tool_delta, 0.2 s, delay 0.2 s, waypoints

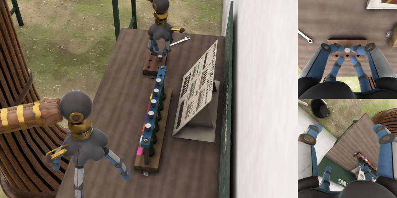R -195 948 645, 0 100 0, 17 0 99, 195, tips 0 -110 179, 109 0 179, 0 109 179, -109 0 179. L 40 1221 1584, 0 100 0, 57 0 -82, 36, tips 0 28 179, 28 0 179, 0 -28 179, -28 0 179. Base. Camera 1328, -1 71 71, 100 2 0

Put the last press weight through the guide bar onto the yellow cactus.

R500500500500500500500 L500500529500500500501t500499500i499500500m500499501r501500500 B500500500
